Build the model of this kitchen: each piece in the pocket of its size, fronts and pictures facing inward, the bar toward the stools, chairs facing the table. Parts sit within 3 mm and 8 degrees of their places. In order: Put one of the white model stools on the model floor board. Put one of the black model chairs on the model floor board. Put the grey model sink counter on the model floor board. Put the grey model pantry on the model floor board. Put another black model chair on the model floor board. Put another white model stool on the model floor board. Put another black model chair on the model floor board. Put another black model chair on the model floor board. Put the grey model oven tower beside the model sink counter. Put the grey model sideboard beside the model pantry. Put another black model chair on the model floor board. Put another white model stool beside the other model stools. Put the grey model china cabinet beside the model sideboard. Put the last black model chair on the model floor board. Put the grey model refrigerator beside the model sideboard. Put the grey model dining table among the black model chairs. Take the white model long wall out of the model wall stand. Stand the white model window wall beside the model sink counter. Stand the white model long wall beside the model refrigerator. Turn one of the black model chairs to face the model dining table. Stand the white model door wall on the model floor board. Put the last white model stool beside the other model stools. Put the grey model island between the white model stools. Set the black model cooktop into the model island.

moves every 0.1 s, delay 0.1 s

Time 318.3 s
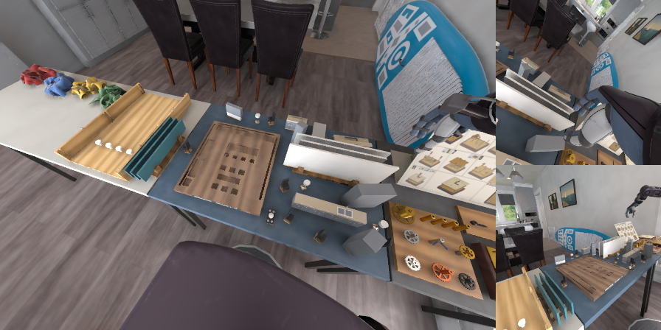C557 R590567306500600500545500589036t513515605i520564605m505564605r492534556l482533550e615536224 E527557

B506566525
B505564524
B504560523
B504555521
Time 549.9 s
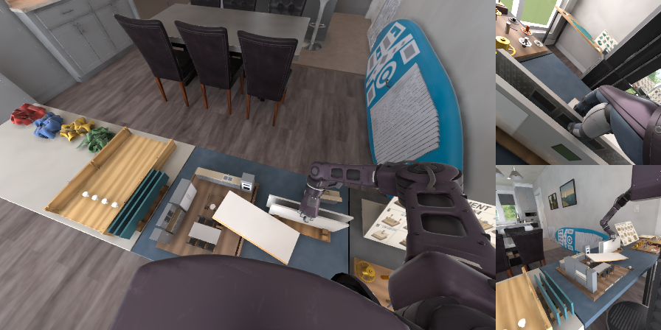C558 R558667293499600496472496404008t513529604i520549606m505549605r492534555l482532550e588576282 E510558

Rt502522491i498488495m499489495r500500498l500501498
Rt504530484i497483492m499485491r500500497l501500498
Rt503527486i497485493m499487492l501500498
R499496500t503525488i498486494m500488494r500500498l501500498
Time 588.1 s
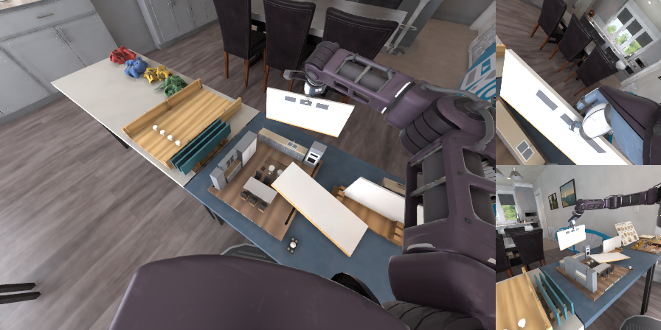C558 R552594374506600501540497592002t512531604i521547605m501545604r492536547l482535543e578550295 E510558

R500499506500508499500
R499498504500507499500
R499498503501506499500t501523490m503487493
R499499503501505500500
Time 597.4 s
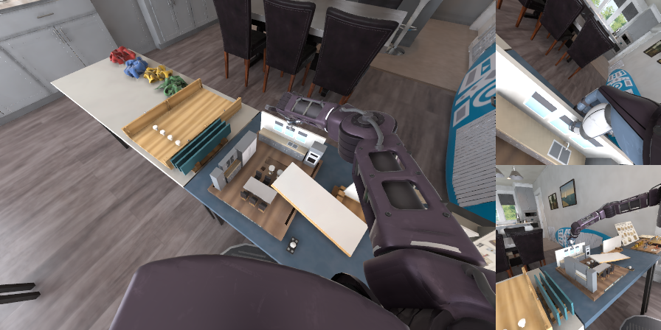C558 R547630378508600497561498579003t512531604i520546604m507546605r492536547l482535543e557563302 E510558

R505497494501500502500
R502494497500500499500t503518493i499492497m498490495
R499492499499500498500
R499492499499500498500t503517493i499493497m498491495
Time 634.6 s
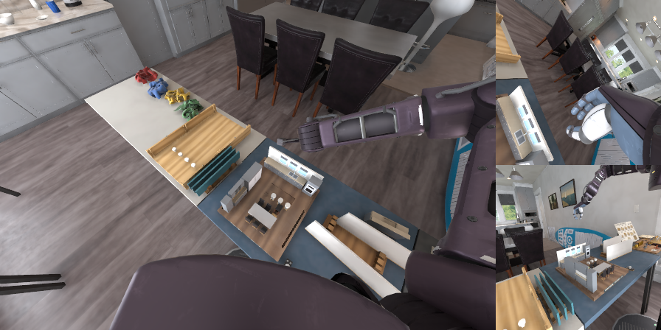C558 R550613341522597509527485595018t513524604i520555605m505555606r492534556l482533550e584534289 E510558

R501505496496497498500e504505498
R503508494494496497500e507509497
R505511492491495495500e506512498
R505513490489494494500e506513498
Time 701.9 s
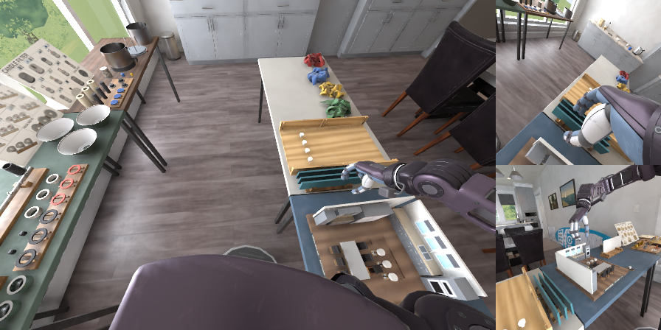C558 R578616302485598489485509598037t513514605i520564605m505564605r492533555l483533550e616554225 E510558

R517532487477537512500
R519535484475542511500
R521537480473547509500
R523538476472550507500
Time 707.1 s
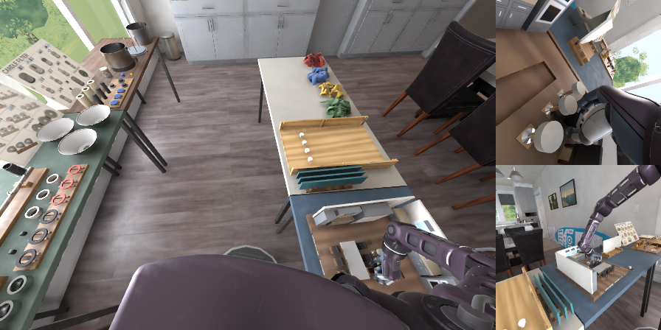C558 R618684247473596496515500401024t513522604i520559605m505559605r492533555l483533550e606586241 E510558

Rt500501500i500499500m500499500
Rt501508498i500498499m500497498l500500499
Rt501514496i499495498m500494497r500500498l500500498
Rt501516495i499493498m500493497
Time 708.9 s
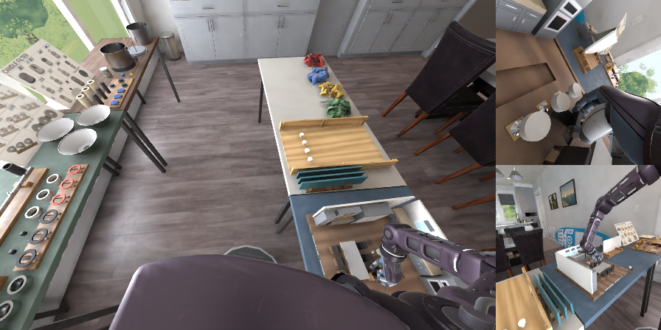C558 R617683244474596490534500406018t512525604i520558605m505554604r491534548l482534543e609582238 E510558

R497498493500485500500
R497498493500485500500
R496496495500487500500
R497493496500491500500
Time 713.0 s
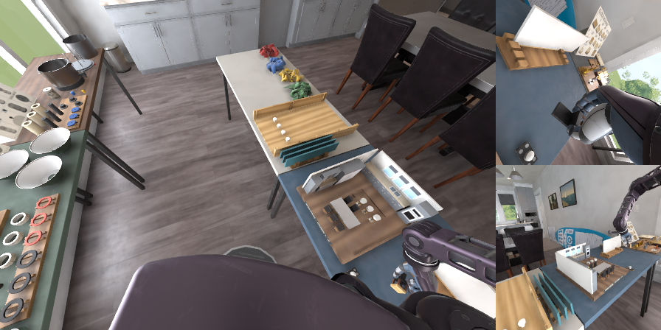C558 R615653240479596483563500422019t513525604i519558605m505554604r492536547l482535543e616558224 E510558

R502500502500497500500
R505499503500493500500
R509499505500486500500
R514499508500480500500
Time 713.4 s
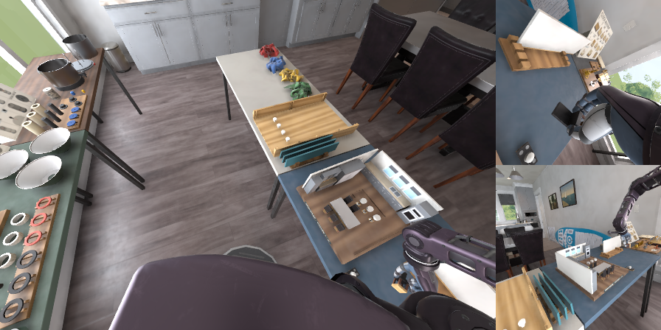C558 R616653240479596482566500425019t513525604i519558605m505554604r492536547l482535543e616558224 E510558

R517500513500475500500
R519500516500472499500
R518500519500470499500
R515499521500470499500
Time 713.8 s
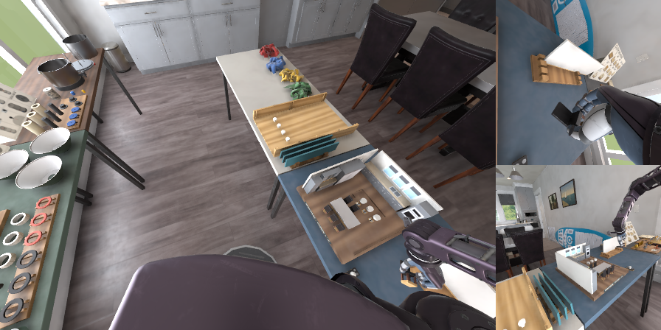C558 R624653245487596476588500452019t513525604i519558605m505554604r492536547l482535543e616559224 E510558

R513499523501469500500
R510499524501470500500
R508499524500470499500
R505500525500470499500
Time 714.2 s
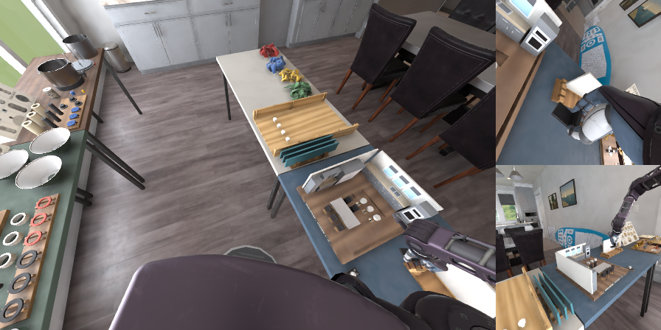C558 R630653254498596473600500495019t513525604i519558605m505554604r492536547l482535543e616558224 E510558

R502500526501470500500
R499500527501470500500
R496499526500470500500
R493499525500470500500
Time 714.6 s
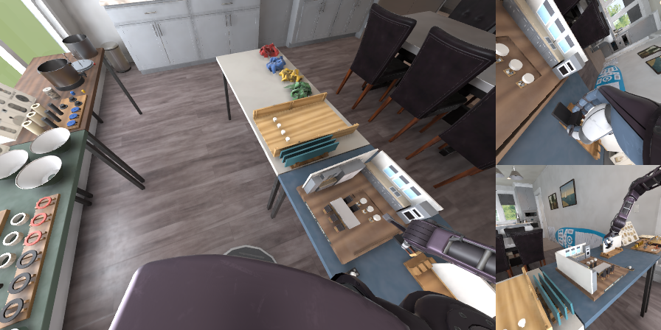C558 R632653266510596475592500539019t513525604i519558605m505554604r492536547l482535543e616559224 E510558

R491499525501470500500
R489499523501471500500
R487499520501473500500
R487500517500477500500
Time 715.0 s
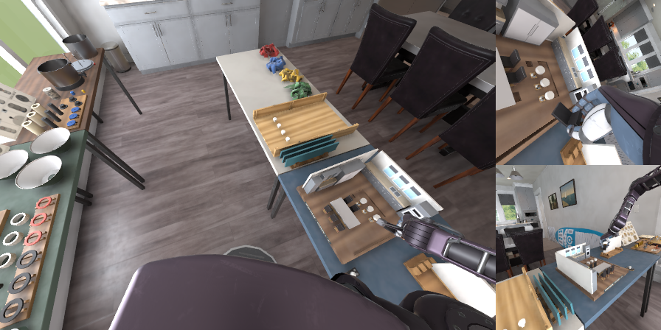C558 R630653276520596482567500574019t513525604i519558605m505554604r492536547l482535543e616559224 E510558

R490500511500484500500
R493500507500490501500
R496499503501495501500
hold
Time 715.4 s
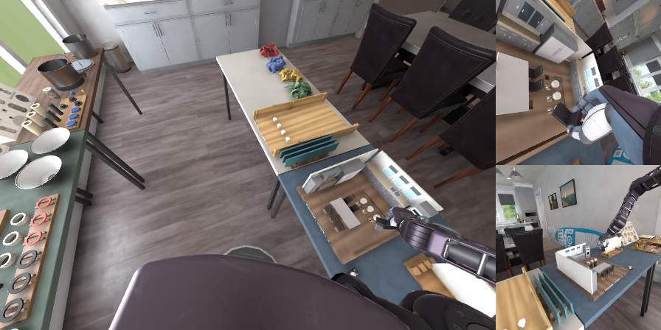C558 R626653282524596487545501589019t513525604i519558605m505554604r492536547l482535543e616559224 E510558

hold
hold
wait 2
Re499502498
hold
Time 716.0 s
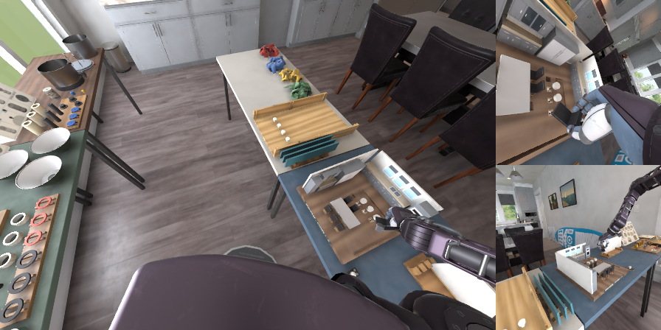C558 R625653282524596488544500590019t513525604i519558605m505554604r492536547l482535543e616558224 E510558

R499500500e499502498
Re499503498
hold
Re499501498
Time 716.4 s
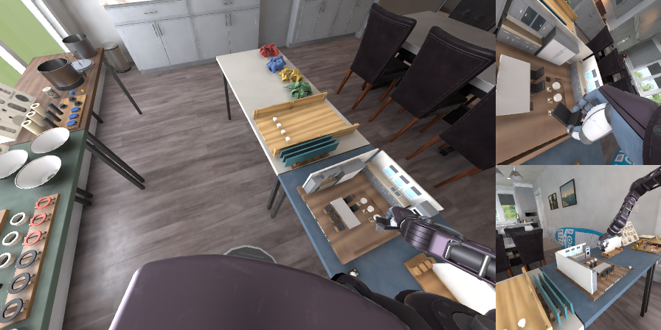C558 R625652282524596488544500590019t513525604i519558605m505554604r492536547l482535543e616559223 E510558

Re498503496
Re498507493
Re498507491
hold
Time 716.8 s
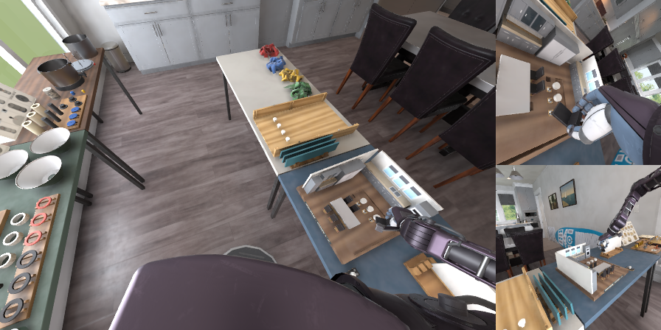C558 R625653282524596488544500590019t513525604i519558605m505554604r492536547l482535543e615561221 E510558

Re498507493
Re497509491
Re496512490
Re495514488
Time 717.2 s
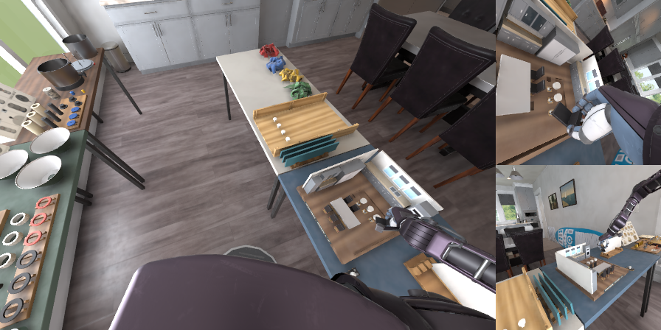C558 R625653282524596488544500590019t513525604i519558605m505554604r492536547l482535543e614564218 E510558

Re494516487
R499499501500500499500e491521483
Re487527481
Re484530480
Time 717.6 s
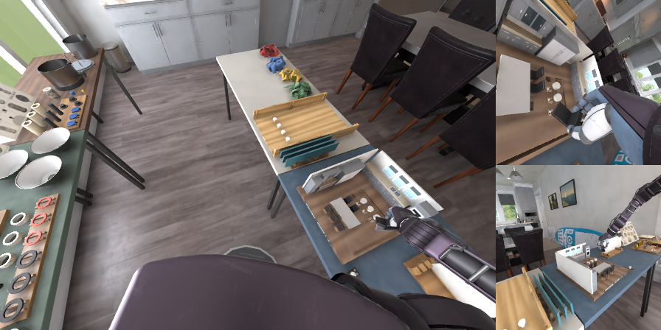C558 R625653282524596488544500590019t513525604i519558605m505554604r492536547l482535543e612570212 E510558

Re481533481
R499500500e478535483
Re477534487
Re485521493
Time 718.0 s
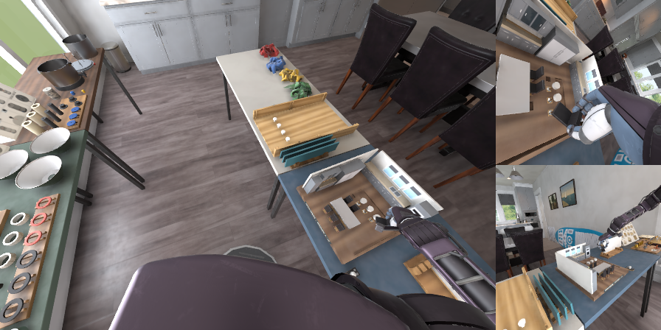C558 R625653282524596488544500590019t513525604i519558605m505554604r492536547l482535543e604584204 E510558

hold
hold
hold
R499504500e500505500
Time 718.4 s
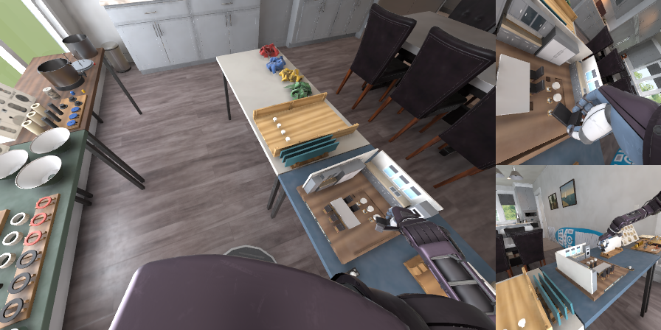C558 R626653282524596488544500590019t513525604i519558605m505554604r492536547l482535543e600589202 E510558

R499512500e500513500
R499519501e500520500
R499522501e500522501
R499521500e500520500
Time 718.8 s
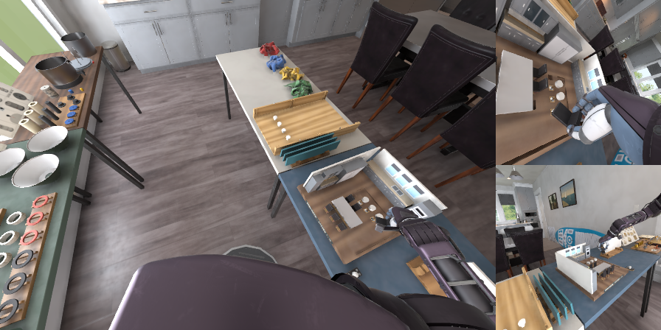C558 R626653282524596488544500590019t513525604i519558605m505554604r492536547l482535543e600590202 E510558

R499514500e501515500
R499506500
hold
hold
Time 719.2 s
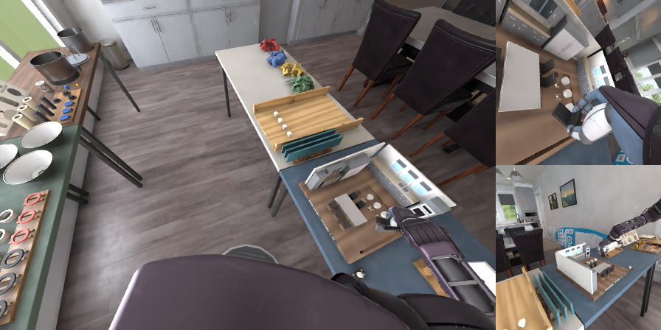C558 R625652282524596488544500590019t513525604i519558605m505554604r492536547l482535543e600589202 E510558

hold
hold
R499500500501501501500
R499500499503502503500
R500499498506504505500
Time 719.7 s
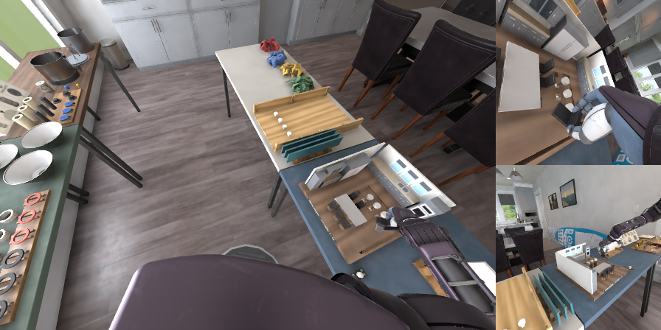C558 R626653282524596489545500589019t513525604i519558605m505554604r492536547l482535543e600590202 E510558

R500499497509506507500
R500500494512508510500
R500501493515509513500
R500502493517510513500
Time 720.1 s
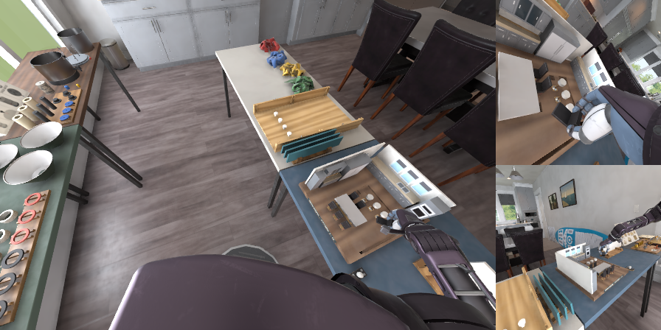C558 R625653281512599499552494585019t513525604i519558605m505554604r492536547l482535543e597591197 E510558

R501502493517511513500
R500503493517511514500
R500504493516510514500
R500504493516510513500
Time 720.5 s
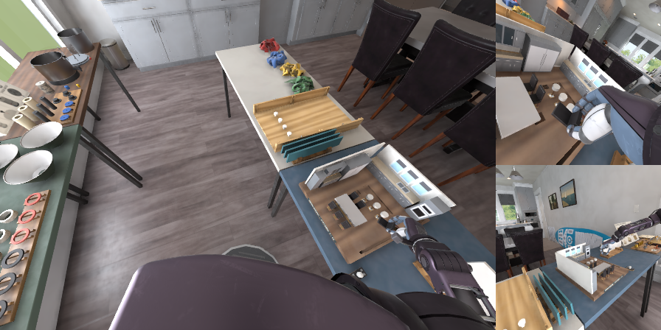C558 R625654278494597523567486573019t513525604i519558605m505554604r492536547l482535543e591593191 E510558

R499505493517510513500
R499506494517510514500
R499506494516510514500
R500506495516511513500
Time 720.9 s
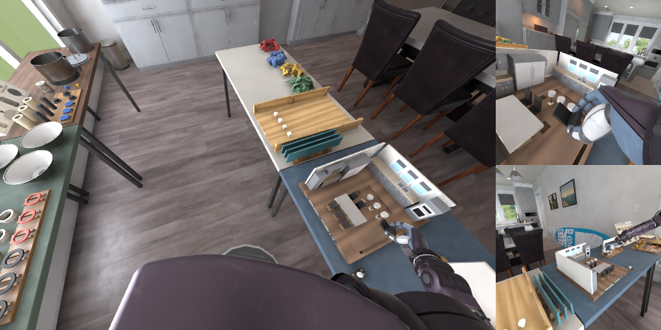C558 R625655276480585548580485559019t513525604i519558605m505554604r492536547l482535543e588593187 E510558

R499507495516511514500
R499507495516510514500
R499507495516510513500
R499508496517510513500
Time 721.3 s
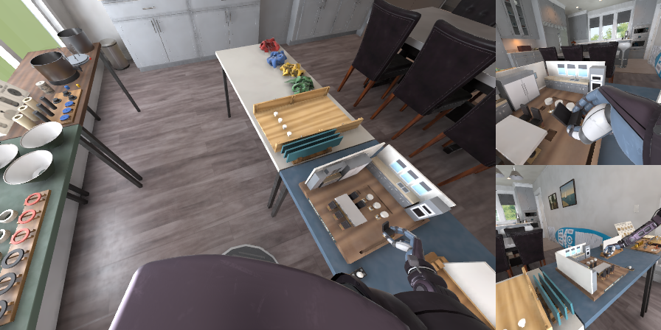C558 R625658274474566570590491542019t513525604i519558605m505554604r492536547l482535543e591590188 E510558

R498508497517510514500
R498508497516510514500t502512497i499489497m500499501
R498508497515510513500
R498509498513509511500
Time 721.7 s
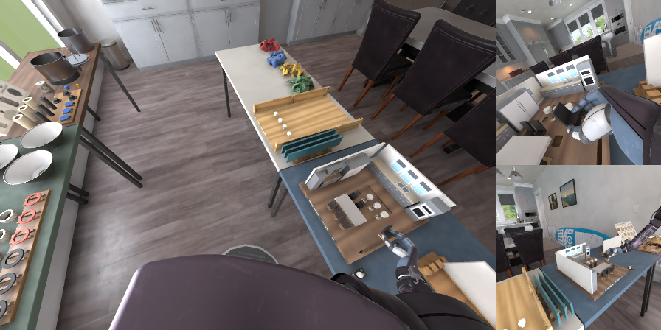C558 R625660273475541588596501527019t512525604i519558605m505554605r492536547l482535543e591593192 E510558

R498509499510507508500
R498508500505503504500
R498507500
R499504500
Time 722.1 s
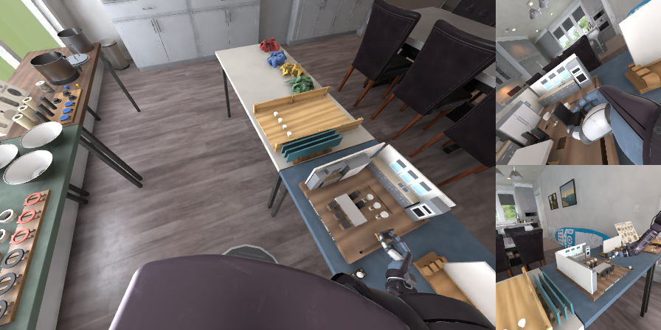C558 R625663272480525595598510518019t512525604i520558605m505555606r492536547l482535543e588599195 E510558

hold
R499500501m500498498
hold
hold
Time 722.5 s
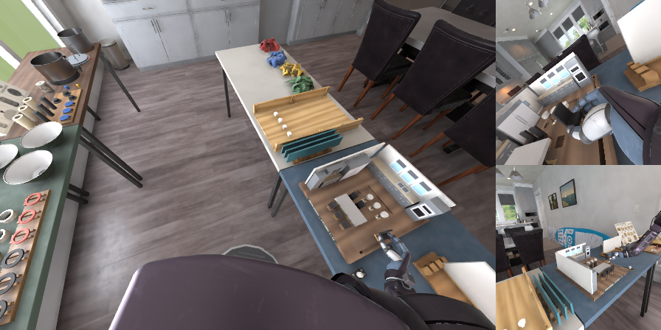C558 R624665272480525595598510518019t512525604i520558605m505554606r492536547l482535543e588600195 E510558

hold
R500506500500499502500
R501511500501498503500
R502511501
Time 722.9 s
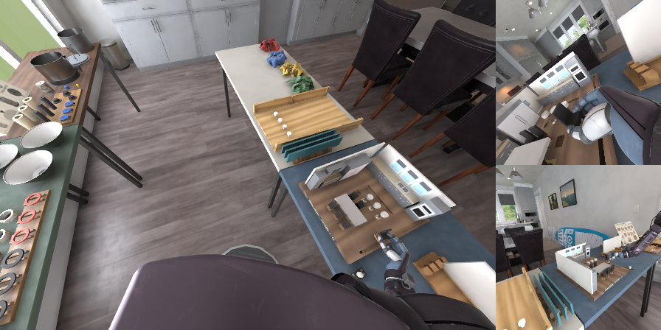C558 R625666272479524595598511519018t512525604i520558605m505554605r492536547l482535543e588600196 E510558

R500509501500499501500
R499505500
R499502500499500500500
Rt504512496m500499500
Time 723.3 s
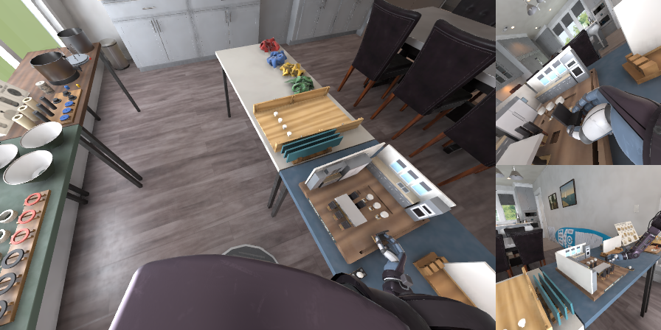C558 R625670272477523594597513521018t512525604i520558605m505554605r492536547l482535543e588603200 E510558

hold
hold
hold
Rt501506499i499494499m500499500
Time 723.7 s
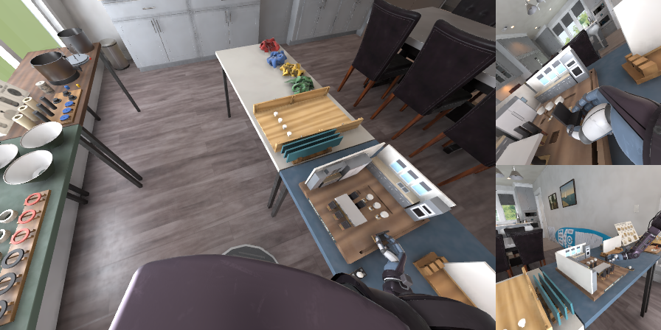C558 R625670272477524594597513520019t513525604i520558605m505554605r492536547l482535543e588602200 E510558

Rt499500500i500499500m500501500
Rt500498500i500502500m500502500
Rt500496500i500504500m500505500
R499499501t501489500i500511500m500513500r500499501l500500501
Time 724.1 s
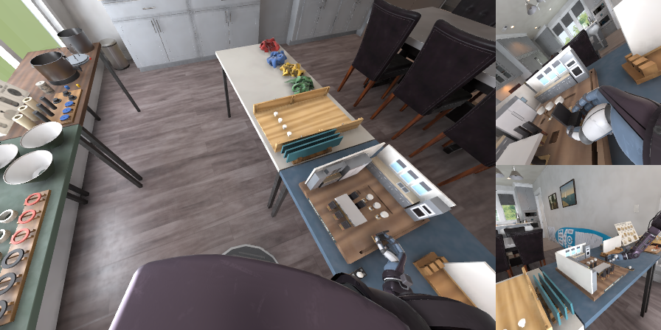C558 R625670272477524594597513520021t512523604i520559605m505555605r492536547l482535543e588602200 E510558

Rt500488500i500510500r500498505l500499504
Rt500491500i500505500m500508500r500499504
Rm500502500r500498504
Rr500499504l501498503
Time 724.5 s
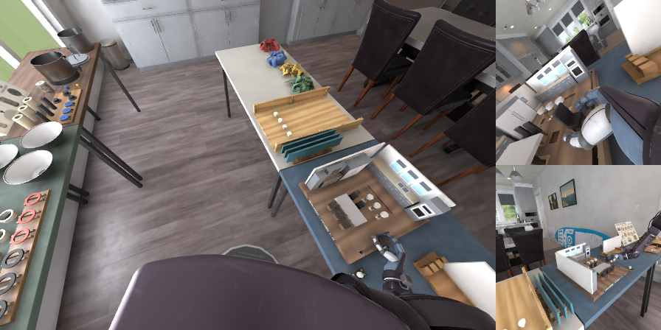C558 R625670272477524594597513520043t513512604i520569605m505567605r492535550l482534546e588602200 E510558

Ri500499500r500499504l501499503
Rr500501503l500500503
Rr500500501l500500501
Rr500500501l500500501
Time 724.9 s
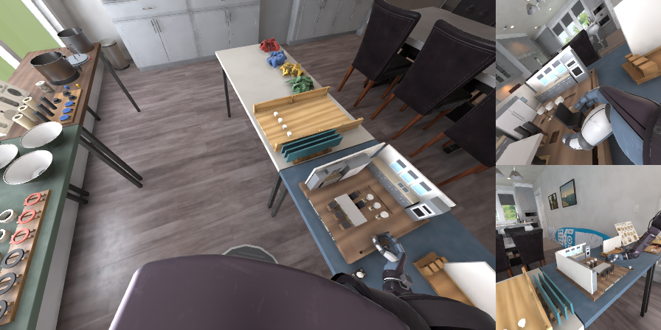C558 R625670272477524594597513520044t513511604i520568605m505567605r492534555l482533549e588602200 E510558

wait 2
R500496499
R500492498
R500487496497500497500
R500484496492501492500
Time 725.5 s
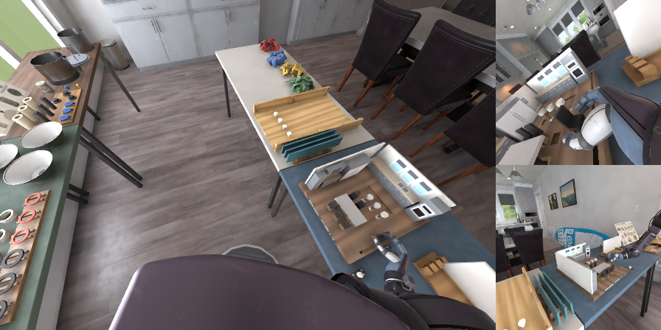C558 R625668271477525594597513520044t513511604i520568605m505567605r492534555l482533550e589601199 E510558

R500483497486500488500
R499484499482499486500
R499485501480497485500
R499486503479494485500
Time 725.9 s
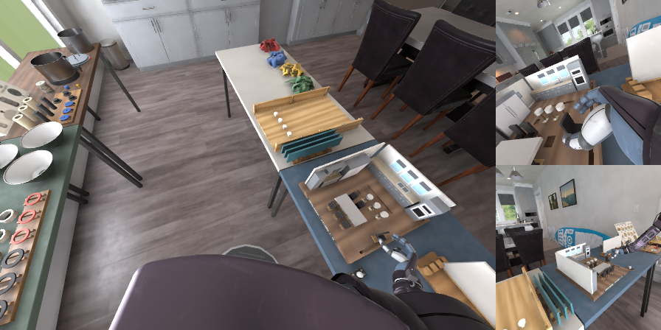C558 R626662269483548586598500519044t513511604i520568605m505567605r492534555l482533550e587595189 E510558

R499486503480491486500
R499486503480489487500e465525500
R499489503480488488500e484513504
R500491505481487489500e506498503
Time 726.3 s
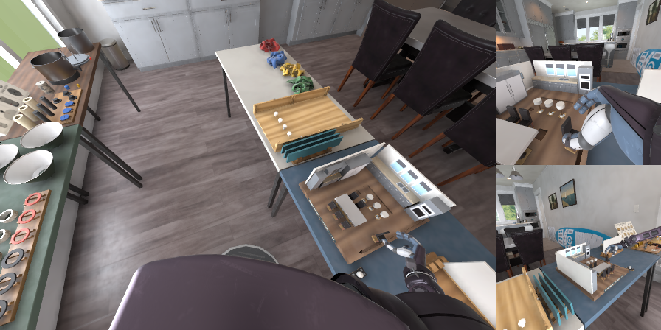C558 R626657270485574566593488534044t513511604i520568605m505567605r492534555l482533550e572604184 E510558

R500491506482484490500e522486501
R499492506483482491500e530479500
R498493506486480491500e535473502
R498494506487479492500
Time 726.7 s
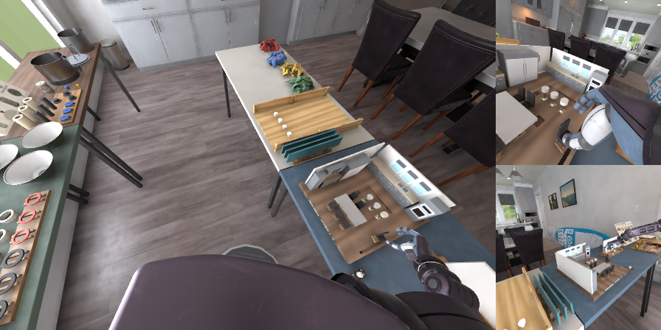C558 R626654271484590541580487559044t513511604i520568605m505567605r492534555l482533550e578600185 E510558

R499495506488478492500
R499496507490477493500
R498497507492477493500
R497497506493476493500e534460521
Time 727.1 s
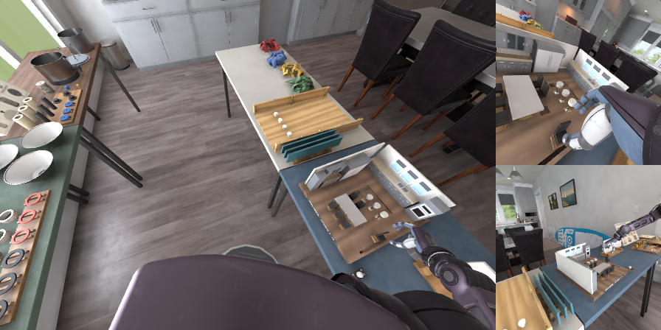C558 R626653272485597520555491583044t513511604i520568605m505567605r492534555l482533550e594585188 E510558

R498498505495476493500e523474519
R498498505496475492500e509496513
R497499505497475492500
R496499505498475493500
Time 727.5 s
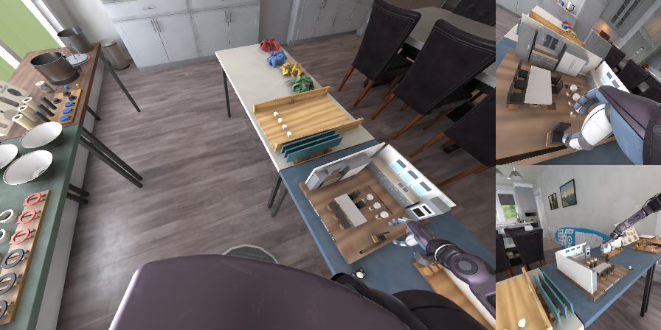C558 R625652274491599509521493598044t513511604i520568605m505567605r492534555l482533550e604575195 E510558

R497500504500478493500
R498501504500481494500
R498501503500486496500
R498501502500492498500
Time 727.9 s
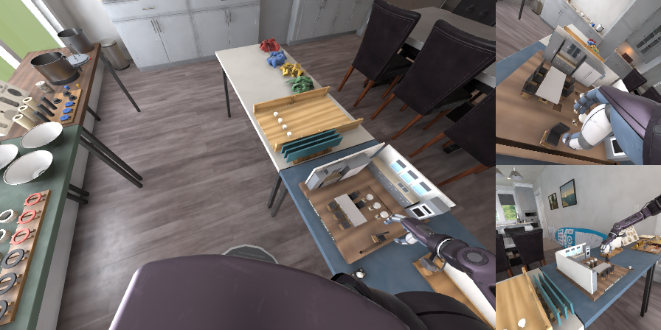C558 R625652275498600506490494599044t513511604i520568605m505567605r492534555l482533550e603580197 E510558

R499501501500496499500
hold
hold
R499511499500498500500t500506500i500494500m500494500
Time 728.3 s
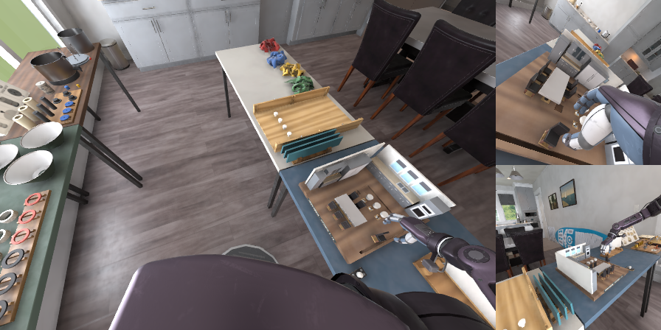C558 R625653276499600506484494599044t513511604i520568605m505567605r492534555l482533550e603581198 E510558

R498522499500496499500t500512500i500488500m500488500
R497524500t500512500i500488500m500488500
R498521500500499500500t500503500i500499500m500499500
R499512500t501507499i500497499m500497499r500500499l500500499
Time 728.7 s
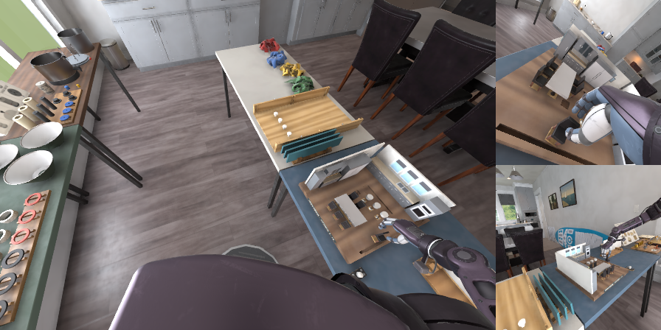C558 R624661275499600506481494598023t513521604i520557605m505556605r492534555l482533550e601587200 E510558

Rt500501500i500499500m500499500r499500500l500501500
Rt500504499i500495499m500495499r500500499
Rt500500501i500498500m500498500r500500501l500500501
Rt500503500r500501500l500499500
